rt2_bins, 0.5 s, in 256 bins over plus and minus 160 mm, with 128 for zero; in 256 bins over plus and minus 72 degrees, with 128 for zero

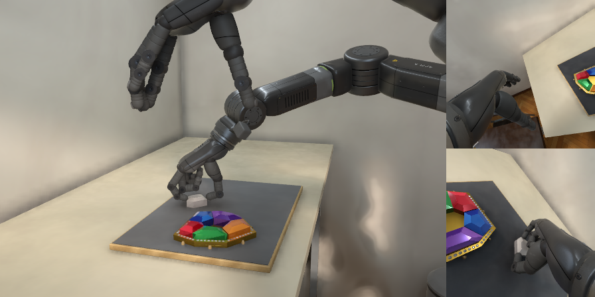R 662 -291 20, 0 0 -100, 98 22 0, 23, tips 17 21 107, 17 73 108, 6 44 71, -10 40 63, -21 39 57. L 585 68 277, 0 0 -100, -100 0 0, 96, tips 15 12 123, 21 -106 124, 4 -106 125, -13 -107 122, -28 -104 102. Camera 493 525 321, 13 -97 -22, -99 -13 -1

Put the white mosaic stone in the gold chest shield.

0 126 132 146 128 128 124 235 128 130 128 128 125 127 128 128 125 128 128 126 128 128 127 128 128 128 128 128 128 0 128 128 128 128 128 128 128 128 128 128 128 128 128 128 128
